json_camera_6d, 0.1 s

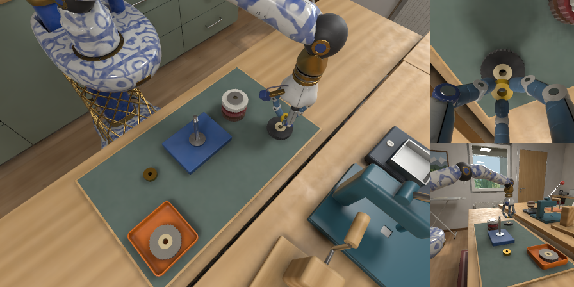R 196 -74 656, -2 49 87, 23 -85 48, 21, tips 0 -18 146, 16 9 146, -17 9 146. Base. Camera 1411, 2 -48 -88
{"arm": {"position": [0.196, -0.074, 0.656], "rotation": [-0.972, -0.214, 0.096, 0.234, -0.847, 0.477], "gripper": 0.021, "thumb": [0.000, -0.018, 0.146], "index": [0.016, 0.009, 0.146], "middle": [-0.017, 0.009, 0.146]}, "base": [0.000, 0.000, 0.000]}

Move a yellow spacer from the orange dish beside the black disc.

{"arm": {"position": [0.196, -0.074, 0.657], "rotation": [-0.972, -0.211, 0.100, 0.233, -0.848, 0.476], "gripper": 0.007, "thumb": [0.000, -0.008, 0.141], "index": [0.003, 0.002, 0.139], "middle": [-0.004, 0.002, 0.139]}, "base": [0.000, 0.000, 0.000]}
